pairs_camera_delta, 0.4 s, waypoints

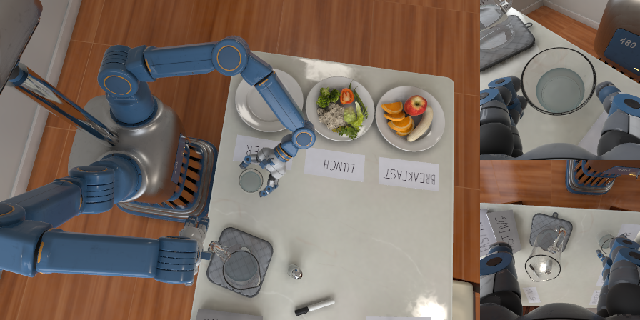R -111 216 755, 0 21 98, 15 -97 21, 115, tips 0 -72 116, 15 70 117, -15 70 117. L 52 57 1039, -64 62 46, -61 -77 19, 90, tips 0 56 117, 15 -56 118, -15 -56 118. Camera 1100, 0 -21 -98

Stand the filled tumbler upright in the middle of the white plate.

R: position x=+0 y=+0 z=+1 | L: position x=-10 y=+9 z=+6 rotation rx=+0.0 ry=+0.1 rz=-0.1 grip=-3 thumb thumb_x=+0 thumb_y=-2 thumb_z=-1 index index_x=+0 index_y=+4 index_z=-1 middle middle_x=+0 middle_y=+2 middle_z=+0
